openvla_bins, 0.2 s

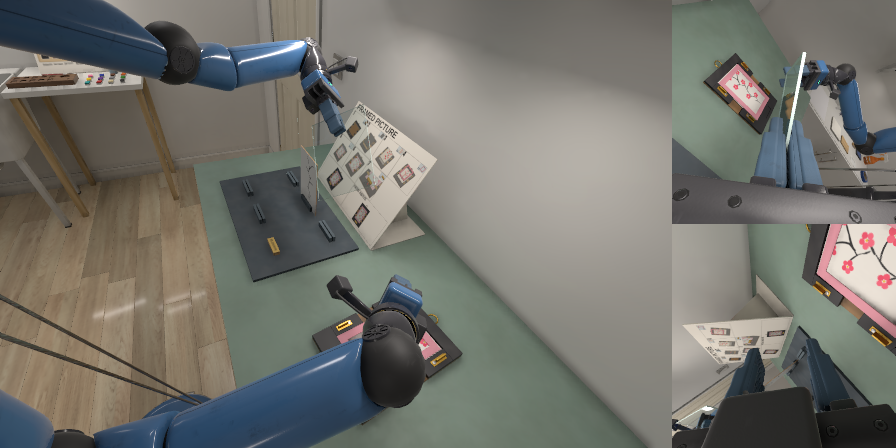R 102 124 538, 21 -10 97, -40 90 18, 44. L 2 -209 668, 32 88 -35, -49 -16 -86, 6. Base. Camera 624, 5 -76 -65

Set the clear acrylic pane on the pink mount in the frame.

133 116 121 144 117 106 119 144 141 102 102 117 126 1 128 128 128
